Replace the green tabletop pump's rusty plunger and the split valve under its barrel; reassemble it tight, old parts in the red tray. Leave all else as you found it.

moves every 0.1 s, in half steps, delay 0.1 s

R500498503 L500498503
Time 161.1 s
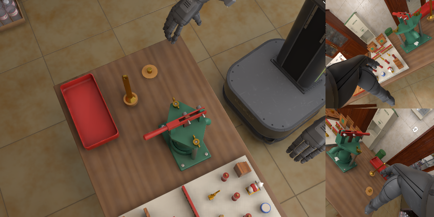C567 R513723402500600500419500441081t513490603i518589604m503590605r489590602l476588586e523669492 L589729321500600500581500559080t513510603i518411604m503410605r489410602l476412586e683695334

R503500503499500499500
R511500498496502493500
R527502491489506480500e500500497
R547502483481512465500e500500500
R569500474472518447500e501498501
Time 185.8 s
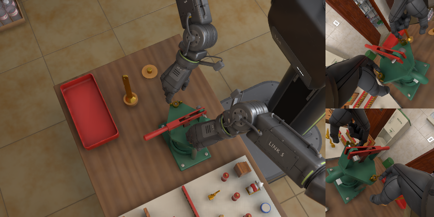C567 R506740360500600500429500429029t512511605i512569605m505537562r492534555l482532549e511662444 L523740326500600500600500510029t513489605i512431605m505464562r492466555l482467550e595679273

R511500471i500501501 L511500471
R520498470 L520500470
R528498476 L528500476i500501500
R535498486i501500500 L535498486
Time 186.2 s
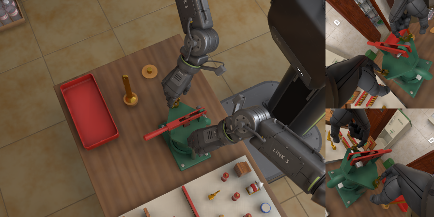C567 R508740356500600500430500429030t512511605i512569606m505537562r492534555l482532549e511662440 L524740322500600500600500510030t513489605i512429605m505464562r492466555l482467550e599680271

R538498498 L538498498i500503500
R539498511i502498500e506490495 L537498510i500504500
R532498524i502496500 L531498522i500506500
R524498532i501494500 L522498531
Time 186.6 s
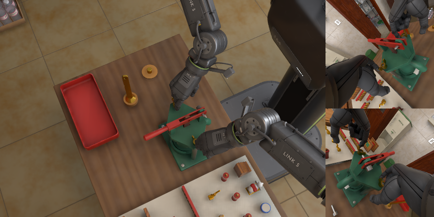C567 R513740355500600500430500429031t512511605i513572606m505537562r492534555l482532549e511661437 L530740321500600500600500510030t513489605i512429605m505464562r492466555l482467550e604682269

R510498537i501493500 L510498537i501507499
R498500540i500493500 L499498539e465486514
R484500535i500493499 L486498537e458486517
R474500528i499494499 L476498529i501502500e461486516
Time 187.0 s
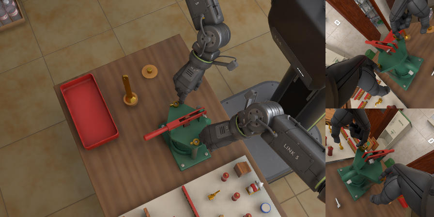C567 R515740360500600500430500428029t512511605i514569606m505537562r492534555l482532549e512661441 L531740326500600500599500510027t513489605i512435605m505464562r492466555l482467550e601680270

R467498515 L469500519
R462498504 L465500507i501499501
R464498491 L466500495i501497501
R470500480i498503500 L470500483i501495501
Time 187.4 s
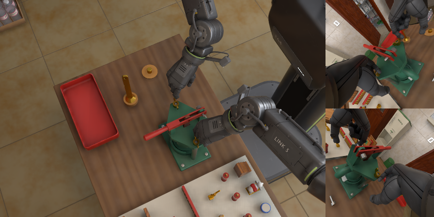C567 R510740363500600500430500428026t512511605i514562605m505537562r492534555l482532549e512662446 L526740329500600500600500510025t513489605i513439605m505464562r492466555l482467550e596679273

R481500471i498505501 L478500472i501493501
R493500465i498507501 L488500466i500492501
R507500463i499508501e501494458 L503500462i499492500
R519500467i499508500 L514500463i498494500
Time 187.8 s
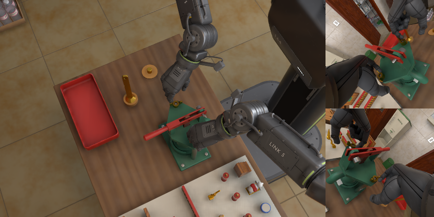C567 R506740359500600500430500429026t512511605i512563605m505537562r492534555l482532549e511662443 L523740325500600500600500509027t513489605i515434606m505464562r492466555l482467550e596680273

R530500475i500507500 L527498470i498496500
R539498487 L536498482
R540498502i501502500 L538498495i498501499
R538498513i502499500 L539498508i498504499
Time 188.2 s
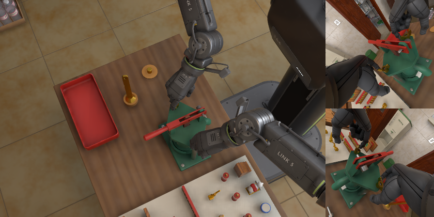C567 R511740355500600500430500429031t512511605i511573605m505537562r492534555l482532549e511661437 L526740321500600500600500510031t513489605i513426606m505464562r492466555l482467550e602681270

R530498524i502496500 L533498519i499506499
R521498533i502494500 L526498529i500507500e496488502
R509498539i502492500 L514498535i501507500
R496498539i501491500 L502498538i501508500
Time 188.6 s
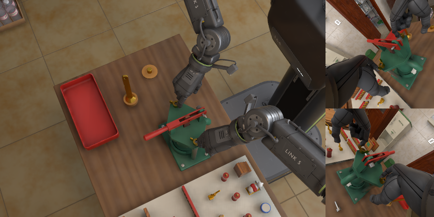C567 R515740358500600500430500429032t512511605i513574605m505537562r492534555l482532549e512661439 L531740323500600500600500510031t513489605i511428605m505464562r492466555l482467550e604681269

R482500534i500491500 L490498537i502507500
R471500526i500492500 L479498532i502505500
R465500514e501502516 L471500523
R463498503i499498500 L465500511i502500501
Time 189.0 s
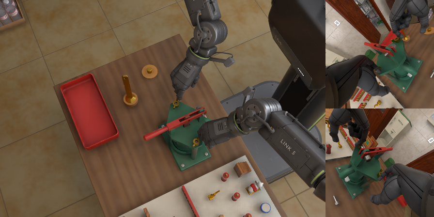C567 R513740363500600500430500428027t512511605i514564605m505537562r492534555l482532549e512662445 L530740328500600500599500510026t513489605i512437605m505464562r492466555l482467550e599679272

R465498490 L464500498i501498501
R472500477i498503500 L468500486i501496501
R482500470i498505500 L476500475i500494501
R494500464i498507501 L485500467i500493501
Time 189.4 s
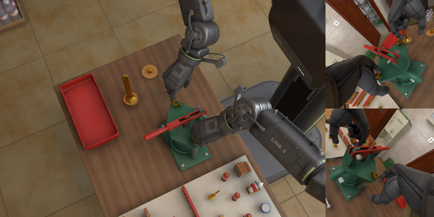C567 R507740361500600500430500429025t512511605i513560605m505537562r492534555l482532549e511662445 L524740328500600500600500510025t513489605i514439605m505464562r492466555l482467550e595679273

R509500464i498509501 L497500463i499492500
R522500466i499509500 L510500463i499493500
R532500476i500507500 L524498468i498495500
R539498487 L534498478
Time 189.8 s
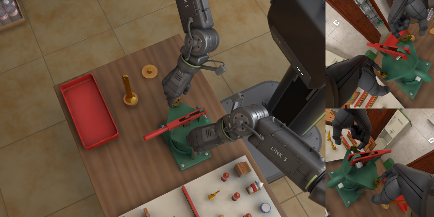C567 R508740356500600500430500429029t512511605i511568605m505537562r492534555l482532549e511662440 L523740323500600500600500509030t513489605i514430606m505464562r492466555l482467550e598680272

R540498502i502502500 L539498491i498501499
R538498516i502499500e506490502 L539498504i498503499
R528498526i502496500 L534498515i499505499e511494498
R520498534i502494500 L528498526i500506500
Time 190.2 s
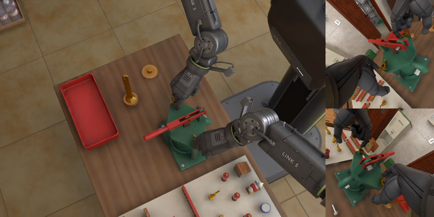C567 R514740356500600500430500429032t512511605i512575605m505537562r492534555l482532549e511661437 L529740321500600500600500510031t513489605i512426605m505464562r492466555l482467550e604681269

R506498539i502492500 L518498533i501507500
R492498539i501491500 L506498539i501508500
R479498532i500491500 L492498539
R470498525i499493500 L482498534i502506500
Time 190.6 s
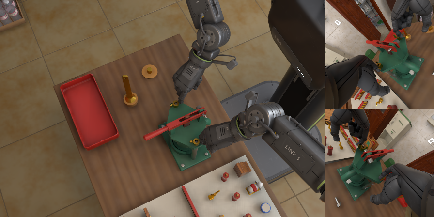C567 R514740361500600500430500428030t512511605i514569605m505537562r492534555l482532549e512660442 L531740325500600500599500510029t513489605i511432605m505464562r492466555l482467550e602680270

R465500511i499495500 L472500524
R463500500 L467500515i502501501
R468500486i498501500 L464500501i501498501
R473500476i498503500 L465500490i501496501
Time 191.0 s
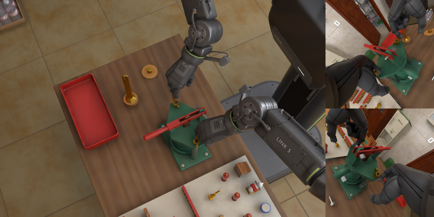C567 R509739362500600500430500428025t512511605i514561605m505537562r492534555l482532549e512661446 L527739329500600500599500510025t513489605i513438605m505464562r492466555l482467550e596679272

R485500469i498506500 L473502480i501495501
R496500465i498507500e501494458 L481502469i500493500
R510500465i499509500 L494500464i499492500
R524500468i499509500 L508500461i499493500
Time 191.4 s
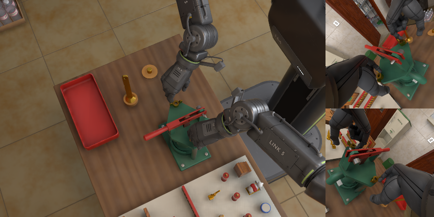C567 R507739358500600500430500429026t512511605i512563605m505537562r492534555l482532549e511662443 L523740326500600500600500509027t513489605i514436606m505464562r492466555l482467550e595680273

R534500478i500507500 L521498468i498494500e537500487
R540498489i501504500 L530498475
R541498505i502501500 L537498487
R537498517i502498500 L538498498i499503500
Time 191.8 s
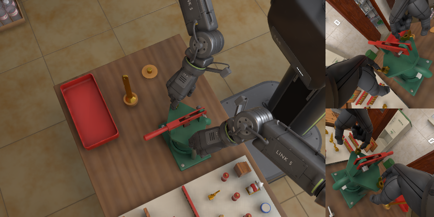C567 R511740355500600500430500429031t512511605i511573605m505537562r492534555l482532549e512660437 L525740321500600500600500509031t513489605i513427605m505464562r492466555l482467550e601680271

R527498527i502495501 L536498512i499505500
R517498535i502493501 L530498524i499507500
R503498537i502492501 L521498533i500508500
R490500537i501491500 L510498537i501508499
